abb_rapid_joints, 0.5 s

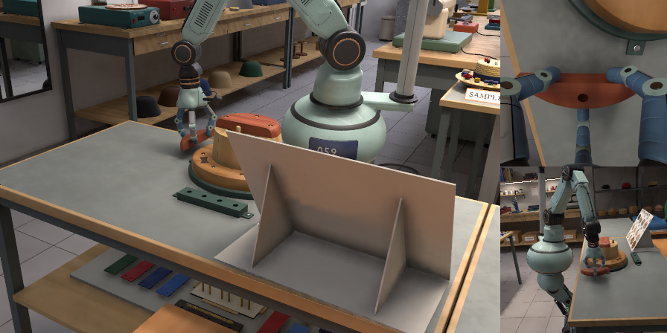R joints 75 36 114 19 34 -41, 106 -414 50, 4 10 -99, 63 -77 -5, 64, tips 0 -40 146, 34 20 145, -36 20 149. Torso joints 290. Base. Camera 1563 -50 591, -91 -12 -39, -14 99 2
MoveAbsJ [75.0,36.1,114.5,19.0,34.0,-40.7], vmax, fine, tool0;
g_MoveTo 64.2;
Set_thumb [0.0,-40.1,145.5];
Set_index [33.7,20.1,145.5];
Set_middle [-35.9,19.9,148.6];
Set_torso [290.1];
Set_base [0.0,0.0,0.0];

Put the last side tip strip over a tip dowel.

MoveAbsJ [68.4,27.5,110.7,12.9,45.8,-44.1], vmax, fine, tool0;
g_MoveTo 49.4;
Set_thumb [0.0,-37.8,145.4];
Set_index [28.9,20.2,144.8];
Set_middle [-27.6,15.4,146.9];
Set_base [0.1,0.1,0.0];
